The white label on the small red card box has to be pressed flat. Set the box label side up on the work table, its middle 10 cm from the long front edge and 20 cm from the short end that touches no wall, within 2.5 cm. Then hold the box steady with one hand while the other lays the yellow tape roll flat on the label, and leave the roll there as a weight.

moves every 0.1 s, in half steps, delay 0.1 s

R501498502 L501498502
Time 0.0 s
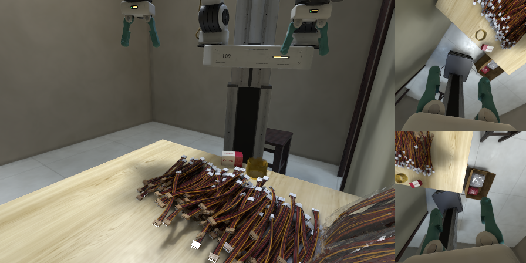C518 R463494407500600500401500516072e496403468 L564497390500600500401500516072e590403452

R501502502 L501502502
R501512502e499514498 L503512501e499514498
R504526503e500530500 L503526501e500530500
R504538503e500542500 L501538502e500542500
R501546502e498546496 L501548502e498546496
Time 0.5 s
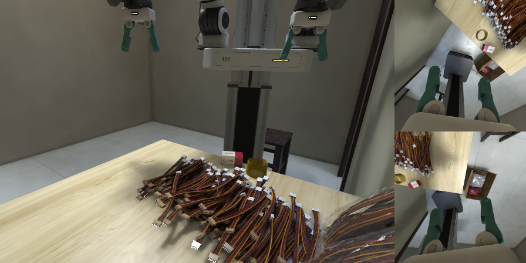C518 R463499407500600500401500516072e496409467 L564502390500600500401500516072e589408452

R501550502e497548495 L502552504e499546494
R501546502e498544496 L501546502e501544497
R503540501e499542498 L503540501e499542498
R503538501e499542498 L504538503e499542498
R501538502e500542500 L502538504e500542500
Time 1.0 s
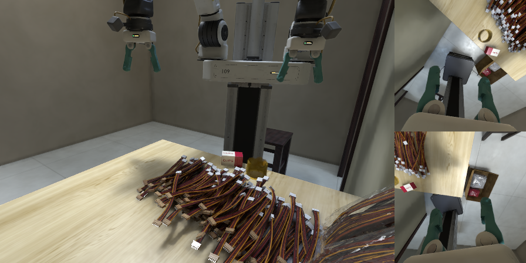C518 R463512407500600500401500516072e496420467 L564515390500600500401500516072e589420451

R501538502e500544500 L501538502e500544500
R501540502e500544500 L501540502e499544498
R501540502e502544499 L503542501e499544498
R502540504e502544499 L503542501e499544498
R503540501e500544500 L501540502e500544500
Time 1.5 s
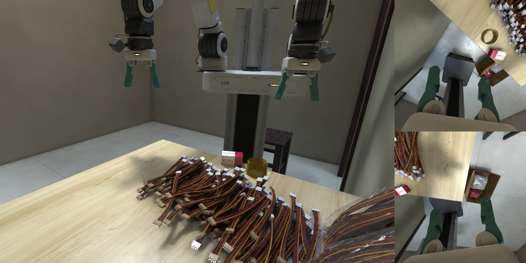C518 R462522407500600500401500516072e496429467 L564525390500600500401500516072e589429451

R503534501e501542502 L501534502e501542502
R501524502e502536504 L501524502e502536504
hold
hold
hold
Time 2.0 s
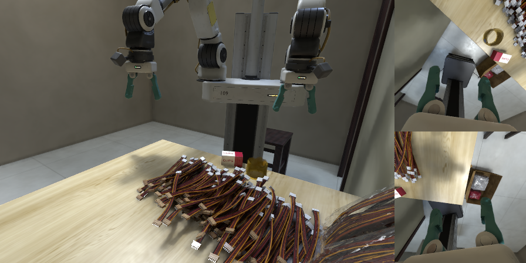C518 R463528407500600500401500516072e496438468 L564531390500600500401500516072e590438452

hold
hold
R507500501498496501482
R513502498496492500500
R522504494492484502500
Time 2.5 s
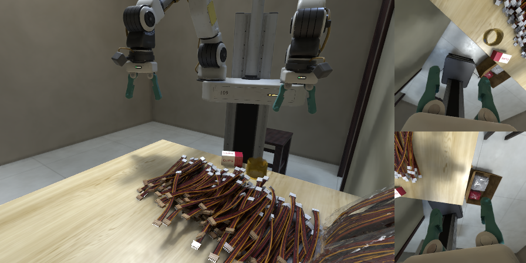C518 R463529407500600499401500514072e496438468 L564532390500600500401500516072e589438452

R530508492489478501500
R539510488487472500500
R543512488485470501500
R547512486484468499500
R547510486483466497500
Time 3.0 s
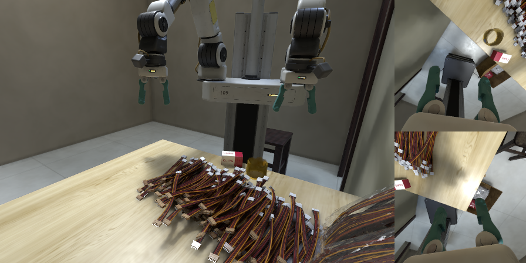C518 R473532403501599487401500488054e498436470 L564532390500600500401500516072e589438452

R545512487485466496500
R545512487485466496500
R547512486484468495500
R547510486486468494500
R547510486485466492500
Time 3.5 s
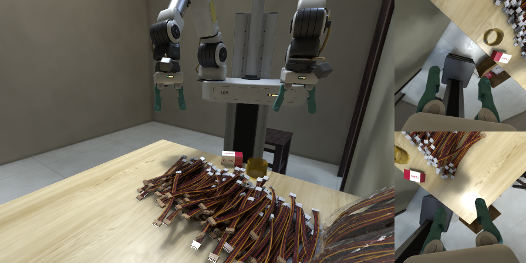C518 R484535399510596476408500461054e497436471 L564532390500600500401500516072e589438452

R547512488485466492500
R547512488487468491500 L501500502
R547510488486468489500
R547510488488466488500
R546512489488466488500
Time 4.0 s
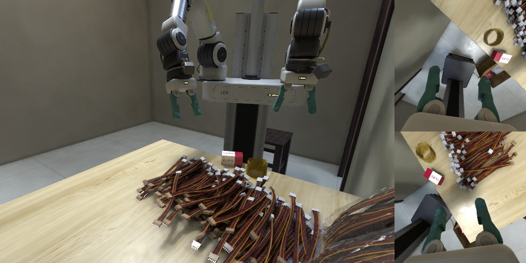C518 R497539396526592470424500435054e492439470 L564532390500600500401500516072e589438452

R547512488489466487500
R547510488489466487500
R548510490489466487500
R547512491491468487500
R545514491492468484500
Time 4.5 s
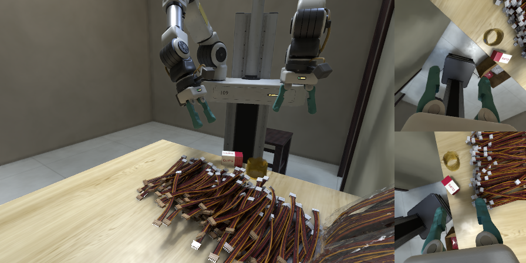C518 R509542392545585473449500414054e484445466 L564532390500600500401500516072e589438452

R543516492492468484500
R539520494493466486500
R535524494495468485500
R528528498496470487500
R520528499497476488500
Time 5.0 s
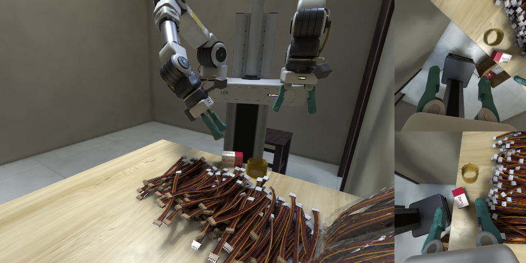C518 R520549390565575486479500402054e475460457 L564532390500600500401500516072e589438452

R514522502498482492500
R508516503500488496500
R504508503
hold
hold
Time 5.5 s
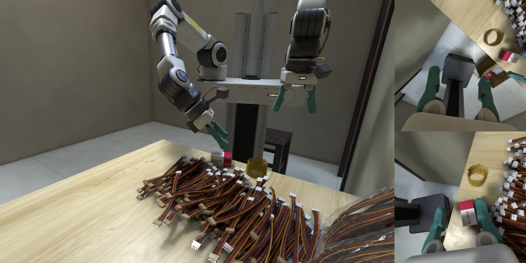C518 R522553390569572492489500401054e474466454 L564532390500600500401500516072e589438452

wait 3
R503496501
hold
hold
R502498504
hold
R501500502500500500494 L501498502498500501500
